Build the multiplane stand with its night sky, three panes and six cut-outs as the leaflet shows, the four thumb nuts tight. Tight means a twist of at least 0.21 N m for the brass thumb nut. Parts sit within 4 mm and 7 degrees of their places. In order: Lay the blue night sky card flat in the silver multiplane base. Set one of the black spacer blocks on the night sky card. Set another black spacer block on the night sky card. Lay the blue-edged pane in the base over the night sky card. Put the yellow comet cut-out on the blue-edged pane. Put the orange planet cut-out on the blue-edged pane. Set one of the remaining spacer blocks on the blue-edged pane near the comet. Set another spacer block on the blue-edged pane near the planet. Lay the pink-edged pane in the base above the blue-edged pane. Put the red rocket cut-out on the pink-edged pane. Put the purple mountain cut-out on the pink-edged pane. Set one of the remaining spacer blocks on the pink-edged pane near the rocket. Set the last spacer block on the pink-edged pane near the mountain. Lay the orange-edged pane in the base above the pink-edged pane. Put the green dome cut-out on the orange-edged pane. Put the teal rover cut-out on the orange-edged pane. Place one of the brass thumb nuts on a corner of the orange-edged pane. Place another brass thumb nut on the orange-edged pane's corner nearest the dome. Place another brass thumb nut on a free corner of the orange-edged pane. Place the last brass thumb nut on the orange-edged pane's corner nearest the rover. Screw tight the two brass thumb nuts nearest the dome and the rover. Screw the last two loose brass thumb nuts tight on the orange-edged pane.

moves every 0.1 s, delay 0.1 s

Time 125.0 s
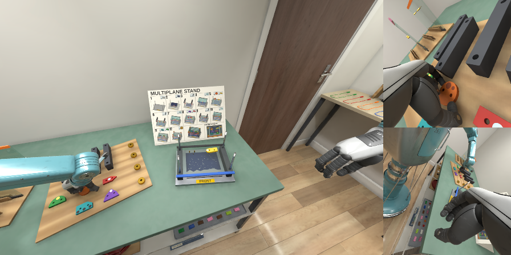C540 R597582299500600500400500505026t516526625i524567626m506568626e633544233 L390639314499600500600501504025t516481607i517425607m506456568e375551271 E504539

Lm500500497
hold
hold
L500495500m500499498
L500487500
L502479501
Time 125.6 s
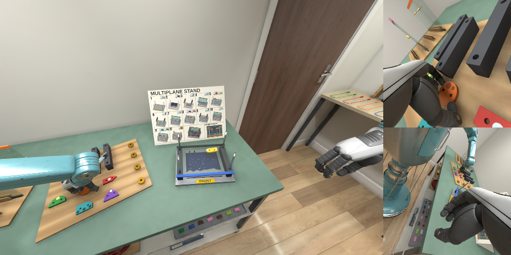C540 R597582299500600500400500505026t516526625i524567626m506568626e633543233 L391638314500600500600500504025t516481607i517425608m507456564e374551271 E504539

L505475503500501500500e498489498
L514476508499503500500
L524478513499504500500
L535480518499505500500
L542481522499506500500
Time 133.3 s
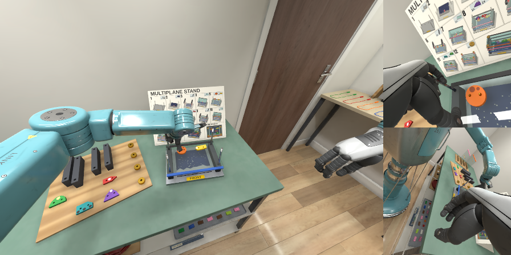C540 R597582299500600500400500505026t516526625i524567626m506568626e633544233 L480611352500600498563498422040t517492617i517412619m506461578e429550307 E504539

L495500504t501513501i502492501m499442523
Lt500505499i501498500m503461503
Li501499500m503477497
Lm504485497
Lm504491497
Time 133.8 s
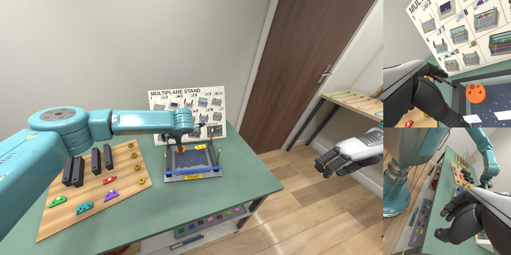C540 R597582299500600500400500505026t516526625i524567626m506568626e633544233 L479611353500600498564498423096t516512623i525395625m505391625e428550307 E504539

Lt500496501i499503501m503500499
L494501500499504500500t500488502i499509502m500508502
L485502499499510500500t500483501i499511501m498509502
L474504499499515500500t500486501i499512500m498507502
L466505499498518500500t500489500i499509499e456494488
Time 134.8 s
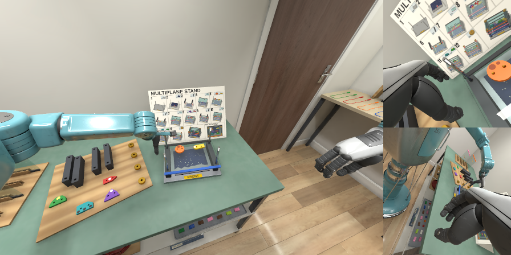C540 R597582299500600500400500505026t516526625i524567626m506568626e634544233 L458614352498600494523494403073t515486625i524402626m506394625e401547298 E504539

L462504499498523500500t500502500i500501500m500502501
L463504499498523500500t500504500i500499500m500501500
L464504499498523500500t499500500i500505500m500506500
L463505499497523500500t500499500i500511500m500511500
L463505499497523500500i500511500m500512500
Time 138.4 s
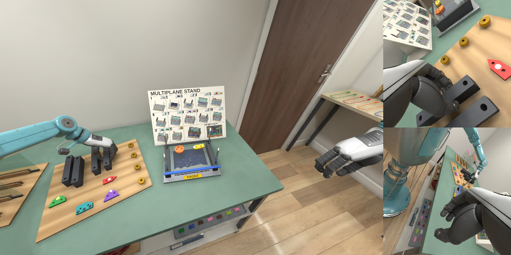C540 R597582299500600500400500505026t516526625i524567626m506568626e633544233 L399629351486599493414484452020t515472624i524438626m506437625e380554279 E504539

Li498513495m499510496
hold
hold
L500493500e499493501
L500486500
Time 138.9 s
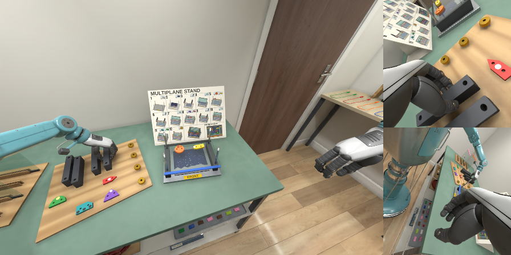C540 R597582299500600500400500505026t516526625i524567626m506568626e633544233 L399629351486599493414484452019t515472625i524438626m506437625e380554279 E504539

L502479500
L506475500
L514472501500501500500
L523472501500502500500
L534473500500503500500
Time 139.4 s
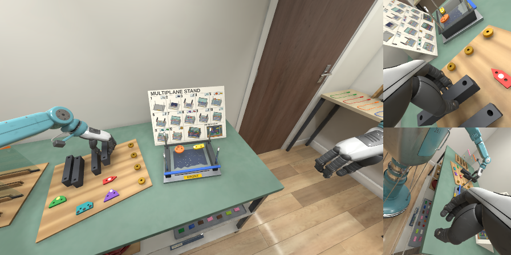C540 R597582299500600500400500505026t516526625i524567626m506568626e634544233 L402618351486599493414484452019t515472625i524439626m506437625e379549278 E504539

L541473500500504499500
L545472501500504499500e507487510
L546472501500504499500
L547473501500504499500
L546474500500504499500t504477493m500509496
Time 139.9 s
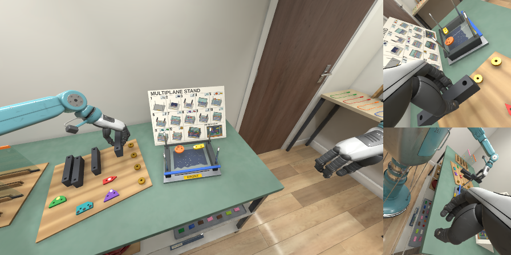C540 R597582299500600500400500505026t516526625i524567626m506568626e633544233 L423603351487599494410485458019t514472625i524439626m506437625e381542281 E504539

L547475500500504500500
L548477499500504500500e518487517
L548479498500504499500e520486518
L548480498500504499500
L549481497500504499500
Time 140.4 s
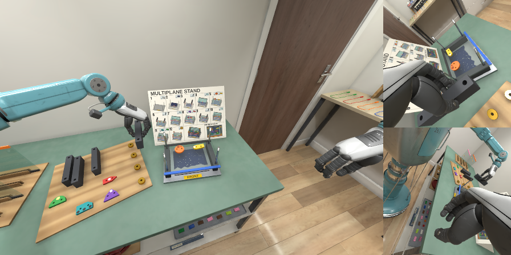C540 R597582299500600500400500505026t516526625i524567626m506568626e633544233 L449590350487599495407486465019t515472625i524438626m506437625e390536290 E504539

L550482497501504499500
L551485496500504499500
L551487496500504500500e533488517
L551490496500504500500
L551492495501504499500
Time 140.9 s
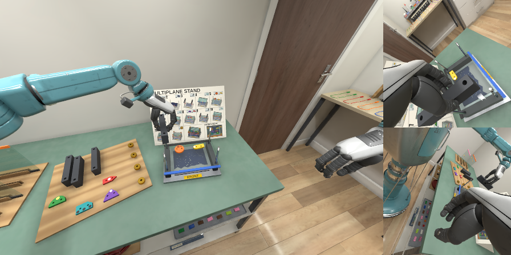C540 R597582299500600500400500505026t516526625i524567626m506568626e633543233 L476581348487599496405486472019t515472625i524438626m506437625e405531299 E504539

L551496495500504499500
L551498495500504499500e538497511
L552502495501504499500e541499510
L552505494501505499500e541501507
L551508494500505499500
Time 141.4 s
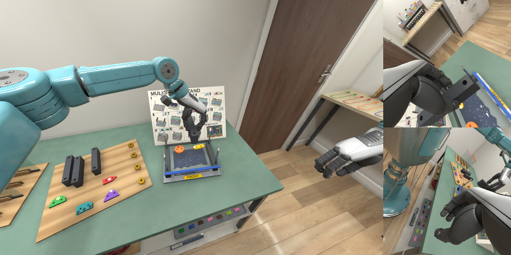C540 R597582299500600500400500505026t516526625i524567626m506568626e633544233 L504580345488599497403487479019t515472625i524438626m506437625e426530306 E504539

L551510495500504499500
L551512495501504499500
L550512494501504499500
L542510495501504499500
L532507496
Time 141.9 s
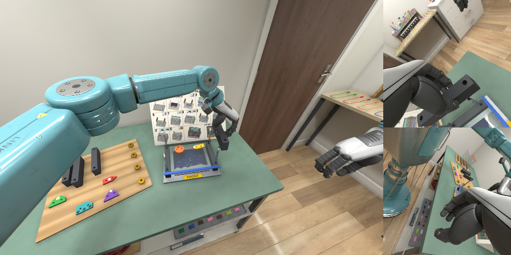C540 R597582299500600500400500505026t516526625i524567626m506568626e633544233 L532585342489599498401488488019t515472625i524438626m506437625e452535306 E504539

L517504498e520500496
hold
L500499501
hold
hold
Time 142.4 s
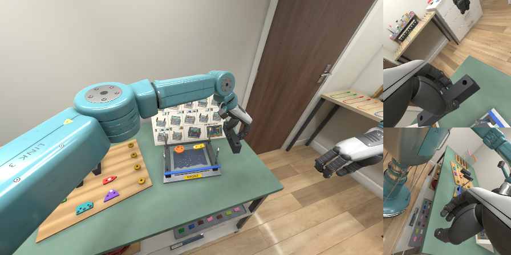C540 R597582299500600500400500505026t516526625i524567626m506568626e634544233 L541587341489599499401489489019t515472625i524438626m506437625e461536304 E504539

L496500502
L492500504
L488501506501499500500
L485501508501498501500
L484501508501497501500
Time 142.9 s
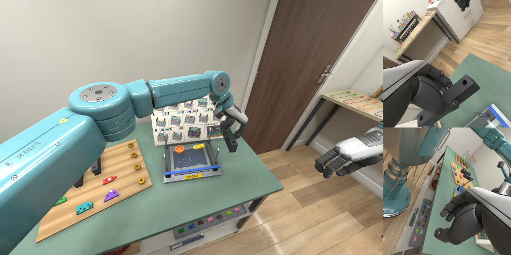C540 R597582299500600500400500505026t516526625i524567626m506568626e633544233 L537588343489599499401489488019t515472625i524438626m506437625e458536305 E504539

L483501509501497501500e485504503
L483501509501498500500e484506503
L484502508501498500500
L487501507
L491500505500498501500
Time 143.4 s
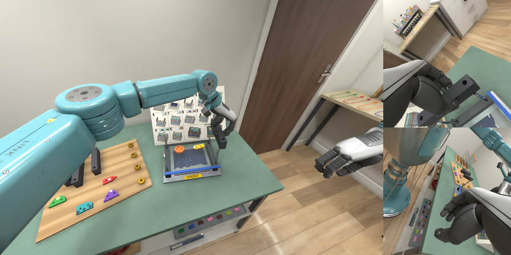C540 R597582299500600500400500505026t516526625i524567626m506568626e634544233 L528588347488599501402489484019t515472625i524438626m506437625e451537307 E504539

L496500502
hold
hold
L500501500
L500503500501500499500
L500503500
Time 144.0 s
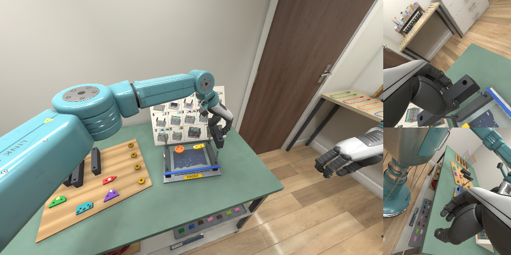C540 R597582299500600500400500505026t516526625i524567626m506568626e633544233 L526589348488599500402488482019t515472625i524438626m506437625e449537307 E504539

L499503500
L499502500
L500502500
hold
L501501500
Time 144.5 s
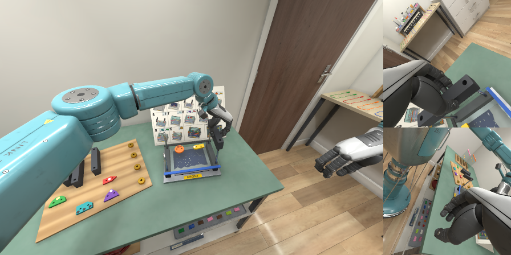C540 R597582299500600500400500505026t516526625i524567626m506568626e633543233 L526590348488599501402489482019t515472625i524438626m506437625e448538307 E504539

L500501500t504477493
L500502500
L499503500
L500504500
L500505500
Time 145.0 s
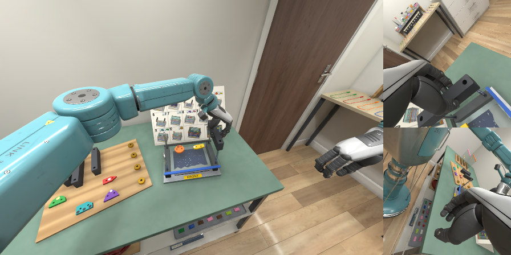C540 R597582299500600500400500505026t516526625i524567626m506568626e633544233 L526592348488599501402489482019t516471625i524438626m506437625e448539307 E504539

L500505500
hold
hold
hold
L500501500499500501500
hold
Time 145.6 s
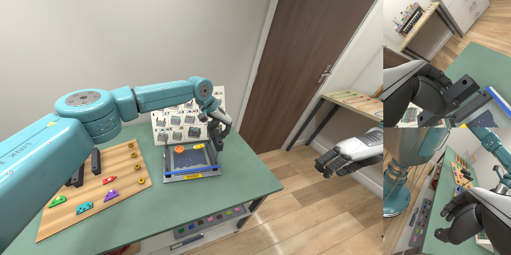C540 R597582299500600500400500505026t516526625i524567626m506568626e633544233 L526593348488599501402489482019t516471625i524438626m506437625e448540307 E504539

L500502500
L500502500
L500503500
L500503500
L500503500
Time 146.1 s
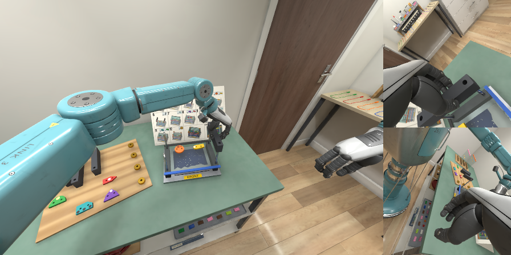C540 R597582299500600500400500505026t516526625i524567626m506568626e633544233 L526595348488599500402488482019t516471625i524438626m506437625e449541307 E504539

L501503500
L500503500
L499505501
L499511501
L499520501
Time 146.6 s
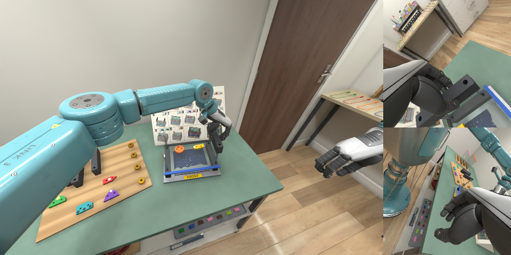C540 R597582299500600500400500505026t516526625i524567626m506568626e633544233 L526596348488599500402488482019t516471625i524438626m506437625e449542307 E504539

L499533501t502477492m499507498
L499544501e504521499
L499544500e504520498
L502532499i499508498m500506498
L503518499t500490497
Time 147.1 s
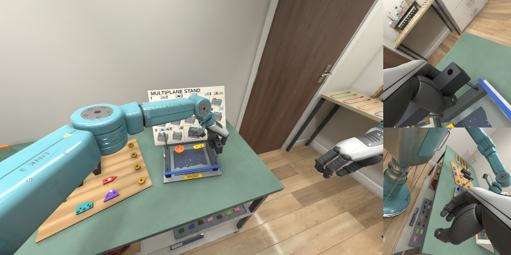C540 R597582299500600500400500505026t516526625i524567626m506568626e634543232 L526611349487599500402487482000t517459621i522448622m506444623e450549306 E504539

L503510499i499504499
L503504500t500489497i499505499m500502500
Lt500488496m500502500
Lt501487495i499505498m500503499
Lt501486495i499506498
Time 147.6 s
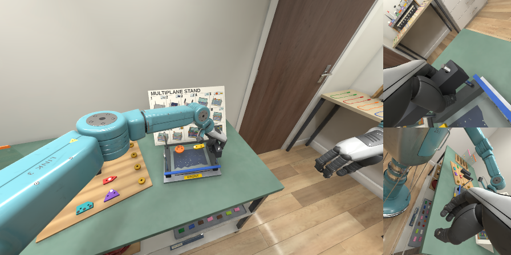C540 R597582299500600500400500505026t516526625i524567626m506568626e634544233 L526617349488599500402488482000t516460622i523449624m506448622e451553306 E504539

hold
L501500500m500501500
hold
Li498507497m500501500
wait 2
L502499500t501490497i499505498
L502498500t500497499i500502499
Lt500501500i500499500m500499500
Lt500501500i500499500m500498500
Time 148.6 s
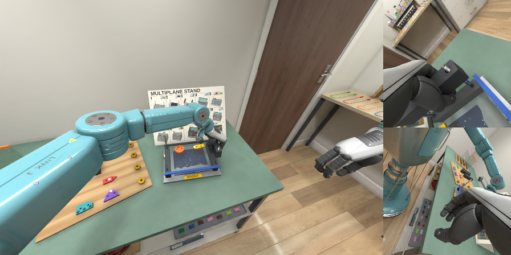C540 R597582299500600500400500505026t516526625i524567626m506568626e634544233 L525616349487599500402488482000t516460622i523449624m506450621e450553306 E504539

Lt500501500i500498500m500497500
Lt500501499i500497500m500497500
Lt500507500i500491500m500492501
Lt500516501i501484501m500484503
Lt499520501i501484501m500484503
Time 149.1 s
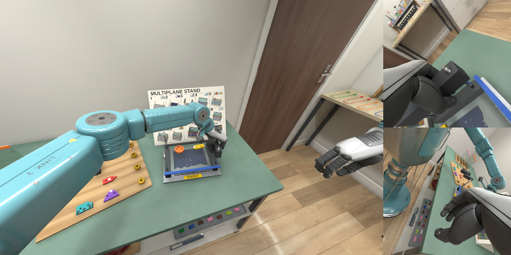C540 R597582299500600500400500505026t516526625i524567626m506568626e633544233 L526616348488599500402488482004t516464622i523444624m506445621e450552306 E504539

Lt499518501m501488502
Lt499505501m501493502
Lt500497501m500497501
hold
hold
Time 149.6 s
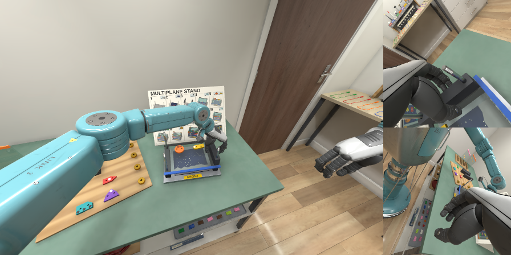C540 R597582299500600500400500505026t516526625i524567626m506568626e633544233 L526616348488599500402488482039t515482624i524428625m507427626e450552306 E504539

L500502500t500494500i500504501m500505500
L500503500t500494500
L500503500t500494500i500505500m500505500
Lt500495500i500507500m500505500
Lt500496500i500506500m500505500
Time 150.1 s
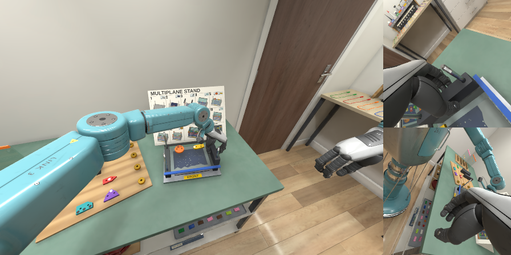C540 R597582299500600500400500505026t516526625i524567626m506568626e633544233 L526617349488599500402488482027t515474625i524432626m506432626e450553306 E504539

Lt500496500i500501500m500501500
Lt500496499i499504499m500503499
Lt501486496i499509497m500507497
Lt502478492i498514496m500512495
Lt502476491i498515495m499513494
Lt502475491i498515495m499514495
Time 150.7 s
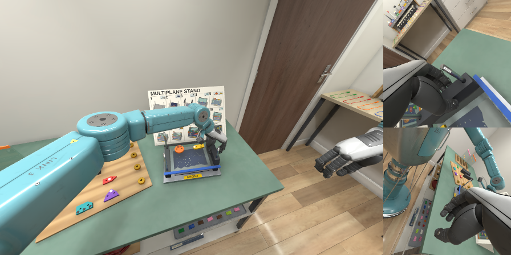C540 R597582299500600500400500505026t516526625i524567626m506568626e633544233 L526617348488599500402488482019t516470624i524436626m507435625e450553306 E504539

L502500498t502476491
L505500497500501500500
L509500494500503500500
L513500491500503500500
L516500489499503500500m499510495
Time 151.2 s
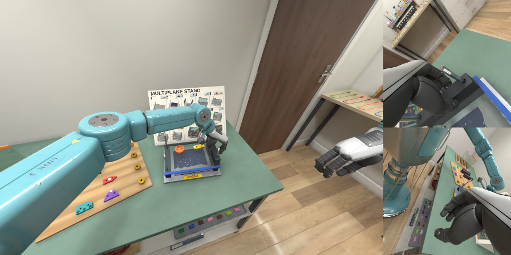C540 R597582299500600500400500505026t516526625i524567626m506568626e634544232 L527617348487599501402488484019t515471624i524438625m506437625e452553306 E504539

L518499488499504499500t505471490i498510497m500507496
L519499488499504499500t508469490i499507498m500504498
L518499489t507468490i498508497m500506498e510506497
L514499491500502499500
Lt507469490m500507497
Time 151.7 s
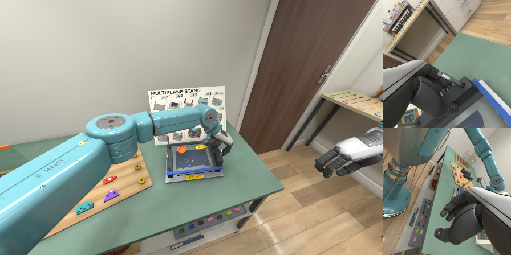C540 R597582299500600500400500505026t516526625i524567626m506568626e634544233 L532617345487599501402487488019t511475625i523442624m506441623e456554305 E504539

hold
Li499509496
Lt507470490
hold
hold
hold
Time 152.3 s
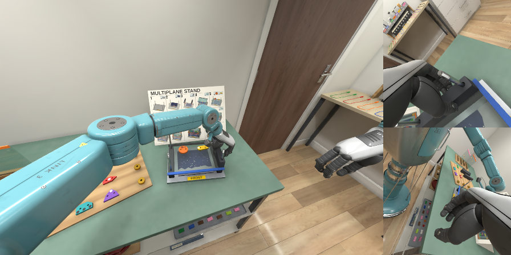C540 R597581299500600500400500505026t516526625i524567626m506568626e634543233 L533617344487599502401487489018t511475625i523441624m507441624e456555305 E504539

hold
L506500497
L507500496m499509496
L510500495499502499500
L512499494
L513499493500502499500
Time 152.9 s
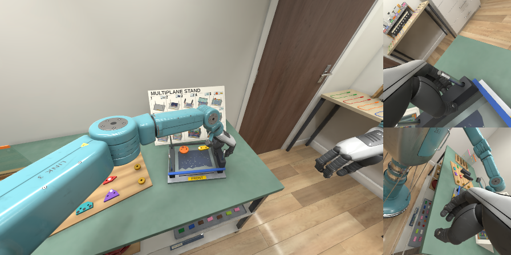C540 R597581299500600500400500505026t516526625i524567626m506568626e634543233 L534617344487599501401487490018t511475625i523442624m507441623e457555304 E504539

L512499493
L511499494
hold
L508499495
hold
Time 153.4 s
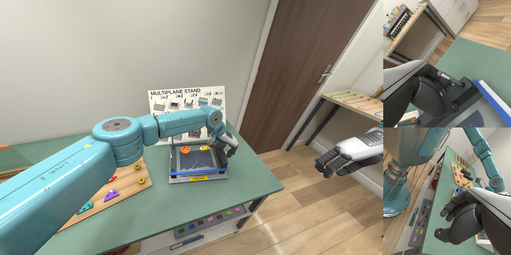C540 R597581299500600500400500505026t516526625i524567626m506568626e634543233 L536617343487599502401487491018t511476625i523442624m506442623e459555304 E504539

hold
hold
hold
hold
hold
hold
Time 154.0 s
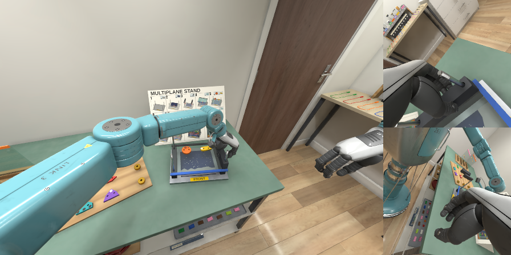C540 R597582299500600500400500505026t516526625i524567626m506568626e634543233 L536617342487599502401488491018t511475625i523442624m506442623e459555304 E504539

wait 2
L500499500t505477494i499507498m499506497
L497500503t501492498i500502499m500502499
L494500505t500501500i500500499m500501500
L493500505t500503500i500500499m500500499
L493500505t499503500i499500500m500500499
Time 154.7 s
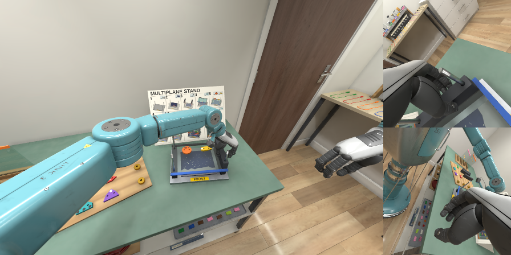C540 R597582299500600500400500505026t516526625i524567626m506568626e633543233 L535617343488599501401488492021t511475624i524439624m507439624e458555304 E504539

L495501503500500501500t500504500i499500500m500500499
L496501502t500505500i499497500m500496500
Lt502505500i500491500m499491500
Lt503502500i500490500m499490500
Lt503500500i501491500
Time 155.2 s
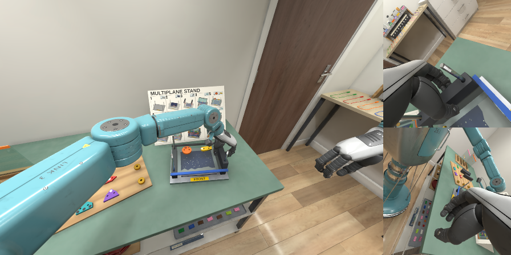C540 R597582299500600500400500505026t516526625i524567626m506568626e633543233 L534617344488599502401488492034t511480624i523432625m507432624e458555304 E504539

Lt502499500i501498500m500498501
Lm500501501
L500498500t501499500i500502500
L500486500
L499474500
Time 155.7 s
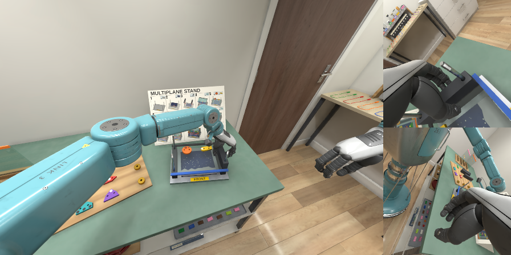C540 R597582299500600500400500505026t516526625i524567626m506568626e633543233 L534617344487599502401488492039t514480624i524426625m506426625e458555304 E504539

L492468500500499500500
L481469499
L466480499500498499500e458486506
L453492499500496499500e447492504
L447499498499496499500e443497499
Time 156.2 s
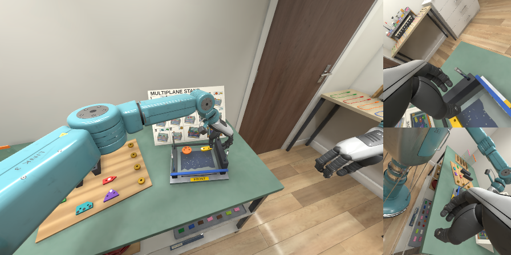C540 R597582299500600500400500505026t516526625i524567626m506568626e633544233 L526603344488599502401488490038t515480624i524426625m506427625e446548307 E504539

L446500498499496498500e445499495
L446500499499496499500e448499491
L446501499500496499500e451500488
L446501500500496499500
L446501501499495499500
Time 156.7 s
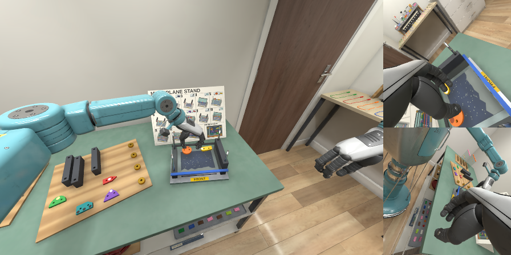C540 R597582299500600500400500505026t516526625i524567626m506568626e633544233 L497603344491600501402491482038t515480624i524426625m506427625e416547304 E504539

L446501503499495499500
L446500505500495499500
L447501506500495498500e467500478
L447502507500495498500e471500478
L447502507499495499500e475501479
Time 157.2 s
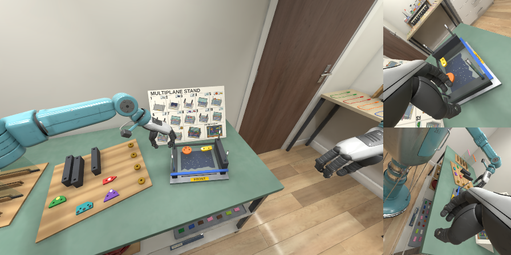C540 R597582299500600500400500505026t516526625i524567626m506568626e633543233 L467603346494600500404494473038t515480624i524426625m506427625e394548293 E504539

L447504506499495499500e478502480
L447506506500495499500e480502480
L447508504500496499500e482503480
L448510502500496499500e484504481
L449512502500496499500e486503481
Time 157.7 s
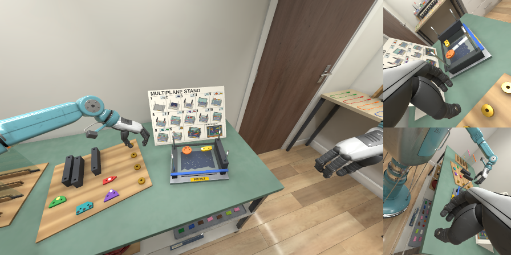C540 R597582299500600500400500505026t516526625i524567626m506568626e633544233 L439606349497600499407497464038t515480624i524426625m506427625e382549282 E504539

L449514501500496499500
L449516499500496499500
L449517498500496499500
L448517498500496500500
L449517499501496500500
